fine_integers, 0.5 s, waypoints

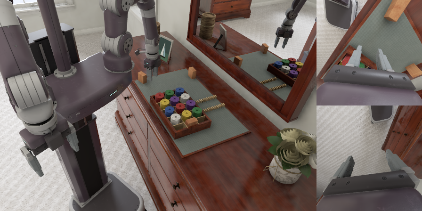R 318 -262 361, 0 0 -100, 0 100 0, 94. L 13 458 122, 2 0 -100, -14 99 0, 44. Base. Camera 761 -384 877, -48 58 -65, 76 65 2
31782,-26234,36111,-2,-31397,-19,9400,1318,45845,12245,-2126,31165,-31,4410,0,0,0

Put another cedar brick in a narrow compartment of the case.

31695,-26200,36141,-2,-31394,-6,9400,-7589,49133,10380,1888,31372,-23,4410,-2,-2,-2
